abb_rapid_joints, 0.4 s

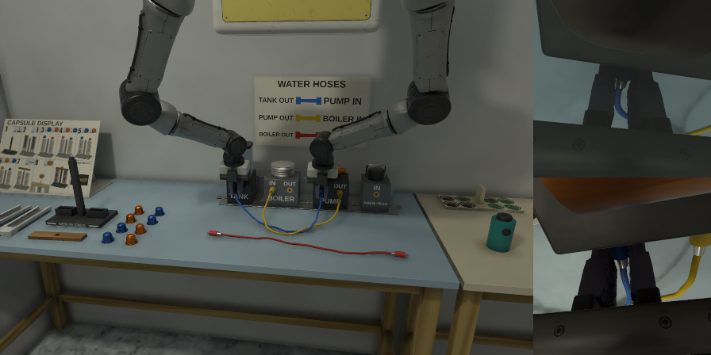R joints 30 19 -86 78 24 -63 75, 365 -69 74, 17 -1 -99, -2 -100 0, 15. L joints 15 33 -61 84 23 -58 50, 372 221 73, 18 0 -98, -3 -100 0, 15. Torso joints 661. Base. Camera -822 -46 549, 93 13 -34, 13 -99 -1
T_ROB_R: MoveAbsJ [29.9,19.3,-85.8,77.9,24.1,-62.6,75.1], vmax, fine, tool0;
T_ROB_R: g_MoveTo 14.6;
T_ROB_L: MoveAbsJ [15.1,33.3,-60.8,83.5,23.3,-57.8,49.8], vmax, fine, tool0;
T_ROB_L: g_MoveTo 14.6;
Set_torso [660.9];
Set_base [0.0,0.0,0.0];

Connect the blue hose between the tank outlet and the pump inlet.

T_ROB_R: MoveAbsJ [29.6,19.4,-85.7,77.9,23.1,-62.4,75.5], vmax, fine, tool0;
T_ROB_R: g_MoveTo 0.0;
T_ROB_L: MoveAbsJ [14.7,33.4,-60.6,83.9,22.5,-57.3,50.2], vmax, fine, tool0;
T_ROB_L: g_MoveTo 0.8;
Set_base [0.1,0.0,0.0];
